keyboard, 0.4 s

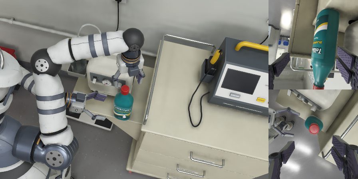R 44 777 486, -1 100 0, 94 1 33, 80. L -50 987 467, 93 37 -1, -5 14 99, 98. Camera 1132, 8 86 50, 100 -9 0

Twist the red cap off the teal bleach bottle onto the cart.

R> a2 f38 w8 e36 x8 L> d21 f36 w28 i7 e4 l10
